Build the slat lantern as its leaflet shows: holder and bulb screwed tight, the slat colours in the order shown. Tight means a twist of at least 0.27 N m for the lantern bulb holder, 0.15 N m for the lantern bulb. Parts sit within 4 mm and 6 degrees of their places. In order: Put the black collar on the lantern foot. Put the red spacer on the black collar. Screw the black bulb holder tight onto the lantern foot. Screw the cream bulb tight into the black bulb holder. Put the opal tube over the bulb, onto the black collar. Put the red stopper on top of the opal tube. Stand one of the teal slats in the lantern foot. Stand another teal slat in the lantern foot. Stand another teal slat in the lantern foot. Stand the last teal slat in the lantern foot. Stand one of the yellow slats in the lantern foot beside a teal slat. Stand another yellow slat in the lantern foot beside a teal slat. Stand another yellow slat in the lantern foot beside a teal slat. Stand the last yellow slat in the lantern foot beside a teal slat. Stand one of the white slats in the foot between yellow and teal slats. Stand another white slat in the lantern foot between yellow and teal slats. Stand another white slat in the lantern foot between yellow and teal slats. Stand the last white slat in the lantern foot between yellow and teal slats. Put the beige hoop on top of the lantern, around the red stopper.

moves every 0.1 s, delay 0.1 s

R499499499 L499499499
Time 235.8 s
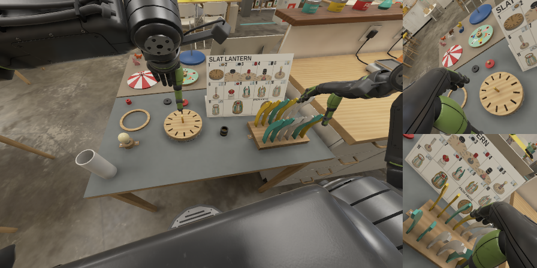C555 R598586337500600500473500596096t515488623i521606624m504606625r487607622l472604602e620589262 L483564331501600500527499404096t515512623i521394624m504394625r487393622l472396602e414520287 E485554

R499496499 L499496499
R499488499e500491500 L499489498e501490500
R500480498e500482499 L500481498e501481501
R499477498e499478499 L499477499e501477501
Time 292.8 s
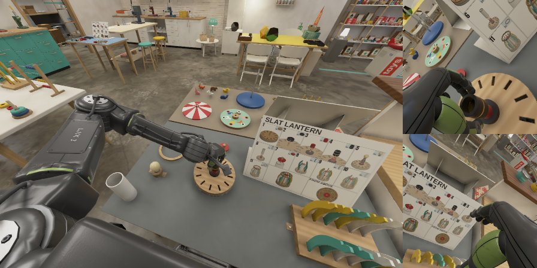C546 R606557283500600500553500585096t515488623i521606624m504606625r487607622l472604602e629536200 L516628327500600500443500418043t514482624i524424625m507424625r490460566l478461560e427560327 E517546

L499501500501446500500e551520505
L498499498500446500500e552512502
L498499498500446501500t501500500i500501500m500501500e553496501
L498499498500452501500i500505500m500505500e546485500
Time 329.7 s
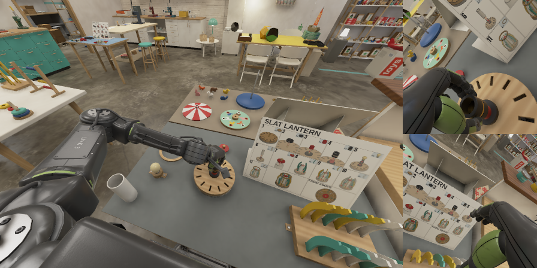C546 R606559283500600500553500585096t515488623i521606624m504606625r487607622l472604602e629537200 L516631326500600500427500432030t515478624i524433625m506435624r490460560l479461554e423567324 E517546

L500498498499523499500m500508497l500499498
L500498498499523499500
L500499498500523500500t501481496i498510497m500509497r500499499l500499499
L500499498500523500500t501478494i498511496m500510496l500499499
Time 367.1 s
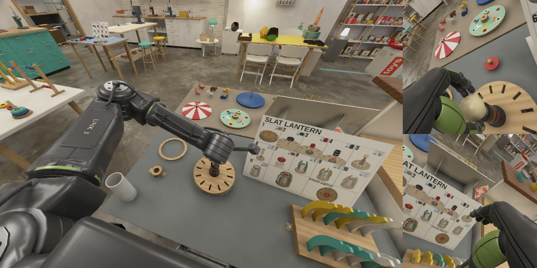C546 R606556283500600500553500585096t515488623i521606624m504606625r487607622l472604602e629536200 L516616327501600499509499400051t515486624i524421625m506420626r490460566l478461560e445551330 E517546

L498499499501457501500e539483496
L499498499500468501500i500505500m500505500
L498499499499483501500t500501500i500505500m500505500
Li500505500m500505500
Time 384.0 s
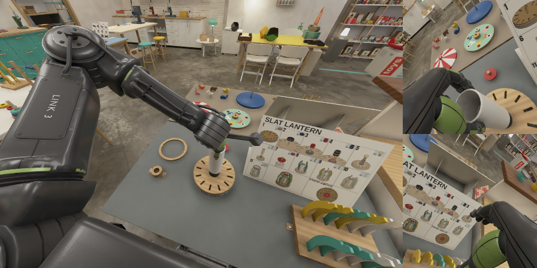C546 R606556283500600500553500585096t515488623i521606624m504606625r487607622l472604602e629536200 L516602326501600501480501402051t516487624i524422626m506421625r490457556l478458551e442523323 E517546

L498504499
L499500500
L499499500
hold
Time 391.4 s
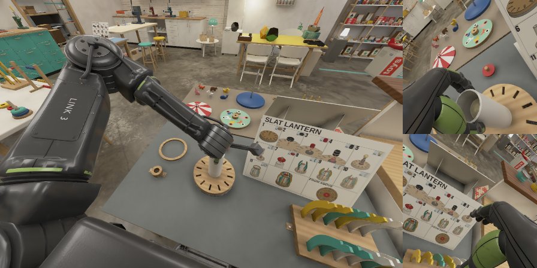C546 R606556283500600500553500585096t515488623i521606624m504606625r487607622l472604602e629535200 L516608326497600502480502402051t515488624i524422625m506421626r490457556l478458551e447527325 E517546

hold
hold
L499497500
L499495500
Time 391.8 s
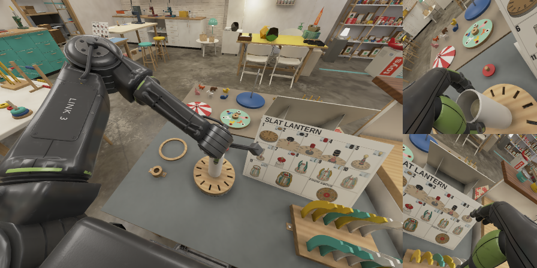C546 R606556283500600500553500585096t515488623i521606624m504606625r487607622l472604602e629536200 L516608326497600502480501402051t515488624i524422625m506421626r490457556l478458551e446527325 E517546

L499493499
L499494499
L499496499
hold
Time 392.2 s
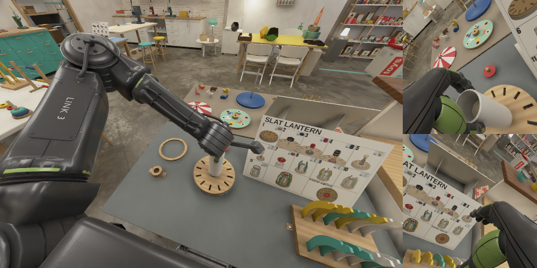C546 R606556283500600500553500585096t515488623i521606624m504606625r487607622l472604602e629536200 L516606326497600502480501402051t515488624i524422625m506421626r490457556l478458551e446526325 E517546

hold
hold
hold
L498501500
L497502501
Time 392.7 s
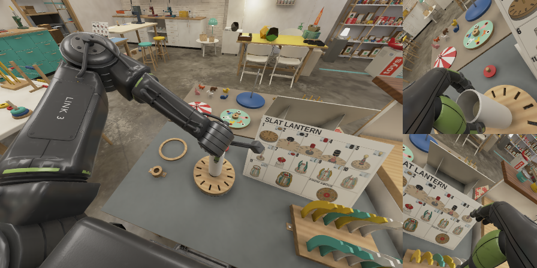C546 R606556283500600500553500585096t515488623i521606624m504606625r487607622l472604602e629536200 L516606326497600502480502402051t515488624i524422625m506421626r490457556l478458551e446526325 E517546

L497502501
L498501500
L499501500
L499501500
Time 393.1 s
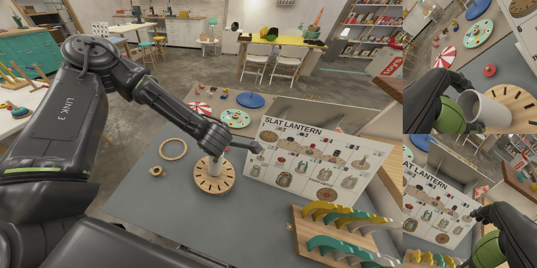C546 R606556283500600500553500585096t515488623i521606624m504606625r487607622l472604602e629536200 L516607326497600502480501402051t515488624i524422625m506421626r490457556l478458551e445527325 E517546

L499502499
L499502499
L499501499
L499502499
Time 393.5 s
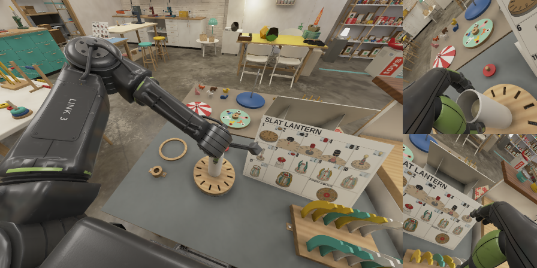C546 R606556283500600500553500585096t515488623i521606624m504606625r487607622l472604602e629536200 L516608326497600502480501402051t515488624i524422625m506421626r490457556l478458551e446527325 E517546

L499503499
L498503500
L498503500
L499503499
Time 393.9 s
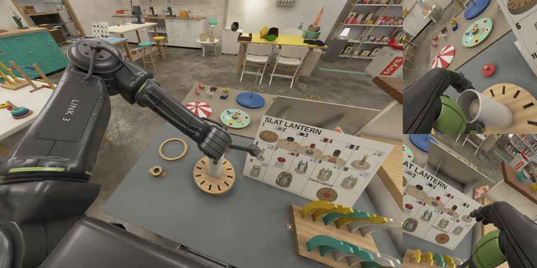C546 R606556283500600500553500585096t515488623i521606624m504606625r487607622l472604602e629536200 L516610326497600502480501402051t515488624i524422625m506421626r490457556l478458551e446528326 E517546

L499503499
L499502499
L499499499t503481498
hold
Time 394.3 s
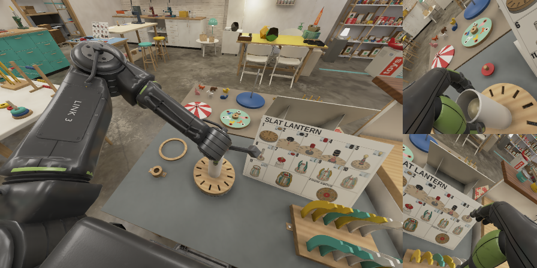C546 R606556283500600500553500585096t515488623i521606624m504606625r487607622l472604602e629536200 L516611326497600502480502402051t515488624i524422625m506421626r490457556l478458551e447529326 E517546

L498499500
hold
hold
hold
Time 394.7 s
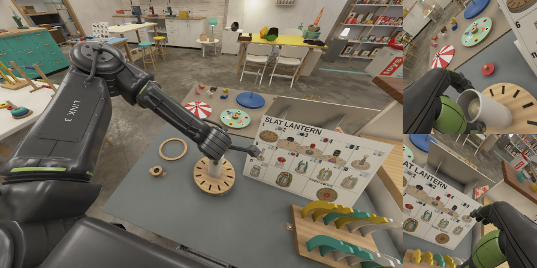C546 R606556283500600500553500585096t515488623i521606624m504606625r487607622l472604602e629536200 L516611326497600502480501402051t517488624i524422625m506422626r490457556l478458551e446529326 E517546

Lt500483498i499509499
L498499499500499500500t500492500i499504500m500503500
Lt500501500i500499500m500499500
Lt500503500i500498500m500497500
Lt500504500i500496500m500496500
Lt500509500i500489500m500489500r500501502l500501501
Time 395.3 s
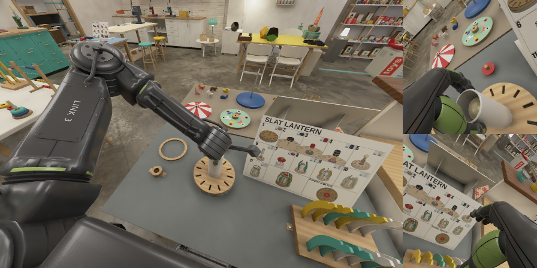C546 R606556283500600500553500585096t515488623i521606624m504606625r487607622l472604602e629536200 L516611326497600502481501402055t516490625i524420625m506420626r490457556l478458551e447529326 E517546

Lt499507500m500491500r500502506l500500503
Lt499504500i500494500r500502504l500501503
Lt499500500r500503504l501502506
L499493500r500502504
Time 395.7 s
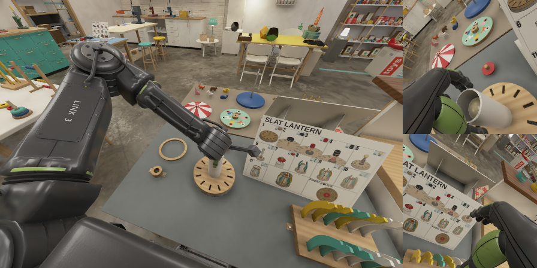C546 R606556283500600500553500585096t515488623i521606624m504606625r487607622l472604602e629536200 L516611326497600502481501402072t516497625i524410625m506410626r490459560l478459553e447529326 E517546

L500485500500501500500l500500503
L501476504500505499500l500500502
L502470510500511499500t500495500i500506500m500506500r500499503l501500502
L505473524500521499500t500489500i500512500m500512500
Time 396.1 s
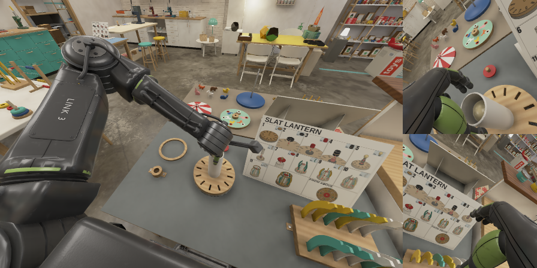C546 R606556283500600500553500585096t515488623i521606624m504606625r487607622l472604602e629536200 L516605327497600502478501403071t515497625i524410625m506410626r490461564l478460558e444526325 E517546

L509482537499532499500i500512500m500512500e467501495
L510499542499536500500t500490500i500512500m500513500
L511514541500536499500t500490500i500505500m500506500e488516503
L511524535500533499500i500505500m500506500e497517505
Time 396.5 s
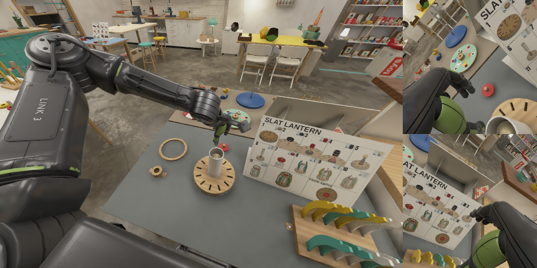C546 R606557283500600500553500585096t515488623i521606624m504606625r487607622l472604602e629536201 L520599341498600501440500420048t515486625i524423625m506423626r490460566l479461560e432527323 E517546

L510528529500528499500t500498500m500503499r500500499e504520507
L509530524501525499500t500493498i500507499m500506498r500500498l500500498
L508533523501525499500t500497499i500502500m500502499r500500499l500500499
L508535522500525499500t500499500i500499500m500499500r500500501l500501500e508554510
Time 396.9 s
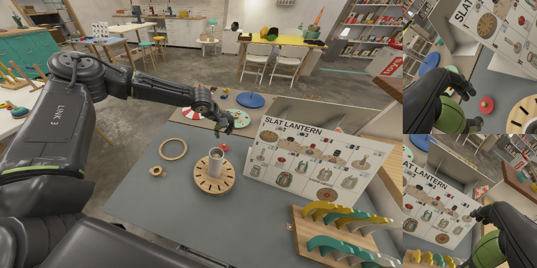C546 R606556283500600500553500585096t515488623i521606624m504606625r487607622l472604602e629536200 L525610354499600501412500453034t515479624i524429625m506430625r490460565l479461559e433535326 E517546

Re500499500 L508537522500525500500l500500501e513565508
L507539521501525501500i500499500l500500501e522566503
L508539519501526500500e533559499
L508536516501525500500
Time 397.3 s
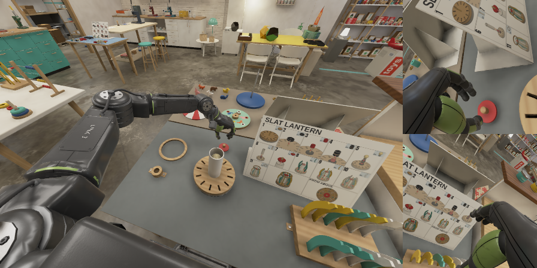C546 R606557283500600500553500585096t515488623i521606624m504606625r487607622l472604602e629536200 L530626363499600500401499489034t515478624i524428625m506429625r490460566l479461560e440560329 E517546

L506527512501520500500
L503516508501513500500
L500507504
hold
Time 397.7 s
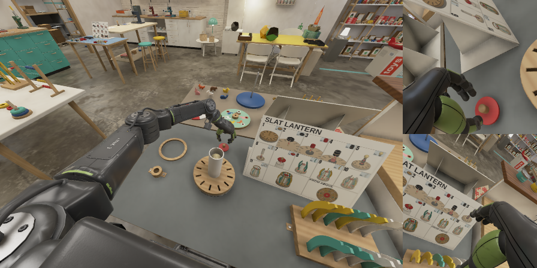C546 R606556283500600500553500585096t515488623i521606624m504606625r487607622l472604602e629536200 L532638368500600499402500518034t515478624i524429625m506429625r490460566l479461560e455574327 E517546

hold
hold
L499503497
L499508496
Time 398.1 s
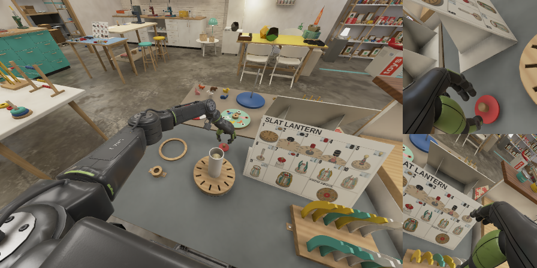C546 R606556283500600500553500585096t515488623i521606624m504606625r487607622l472604602e629536200 L533639369500600500402500519034t515478624i524429625m506429625r490460566l479461560e456574327 E517546

L498513496
L498516497
L499514498
L499509499t500495500i500505500m500504500
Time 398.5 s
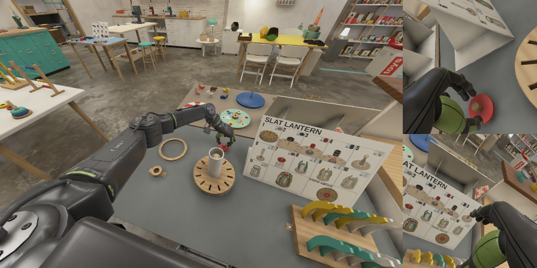C546 R606556283500600500553500585096t515488623i521606624m504606625r487607622l472604602e629536200 L532645368500600500402500519034t515478624i524429625m506429625r490460566l479461560e456577326 E517546

L499504499
Lt500495500i500505500m500504500
Lt500495500i500505500m500504500
Li500505500m500504500
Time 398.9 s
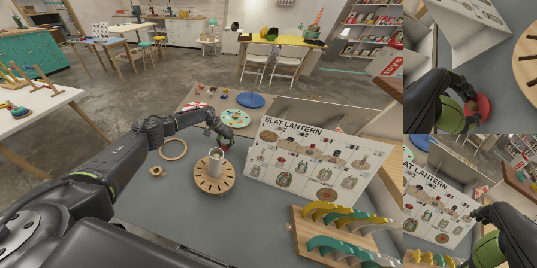C546 R606556283500600500553500585096t515488623i521606624m504606625r487607622l472604602e629536200 L533647368500600500402500519025t515473624i524434625m506433625r490460566l479461560e457579325 E517546

Lt500496500i500505500m500504500
Lt499496500i500505500m500504500
Lt499496500i500505500m500504500
Lt500495500i500505500m500504500
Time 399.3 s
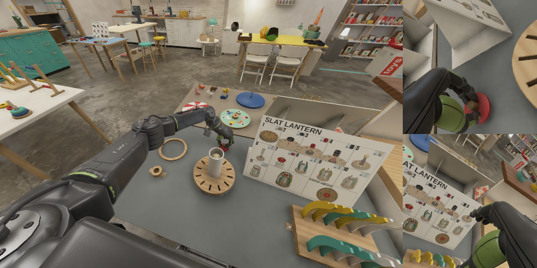C546 R606556283500600500553500585096t515488623i521606624m504606625r487607622l472604602e629536200 L533647368500600500402500519015t515468624i524439625m506437625r490460566l479461560e457579325 E517546

Lt500499500i500506500m500504500
Lt500496498i499502499m500501499
Lt501491497i499503498m500503498r500500498l500500498
Lt502484494i498504497m500504497r500500497l501500497
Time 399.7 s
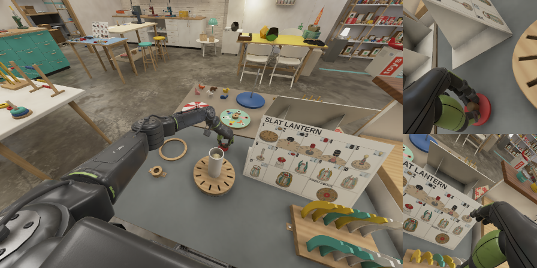C546 R606556283500600500553500585096t515488623i521606624m504606625r487607622l472604602e629536200 L533647368500600500402500519011t515468625i524444626m506440625r490460566l479461560e457579325 E517546

L499498499i499506498m500506498
L498492497501498499500t501487496r500500497l501499497
L498483496501494499500i499507498r500500497
L496470492500486500500t501489497m500507497l500500498
